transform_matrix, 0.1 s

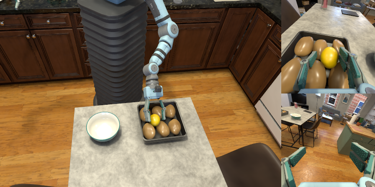R 432 -468 1131, 69 62 -38, 72 -63 27, 120. L 389 581 909, 57 58 -58, 76 -63 13, 67. Camera 879 813 1678, -55 -37 -75, -59 80 4
right matrix: 0.072 0.723 0.687 0.432 0.463 -0.634 0.619 -0.468 0.883 0.274 -0.380 1.131; gripper: 0.120
left matrix: 0.293 0.764 0.575 0.389 0.519 -0.632 0.576 0.581 0.803 0.130 -0.581 0.909; gripper: 0.067

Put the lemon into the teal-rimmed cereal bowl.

right matrix: 0.072 0.723 0.687 0.432 0.463 -0.634 0.619 -0.468 0.883 0.274 -0.381 1.131
left matrix: 0.292 0.764 0.575 0.392 0.519 -0.631 0.576 0.580 0.803 0.130 -0.581 0.909
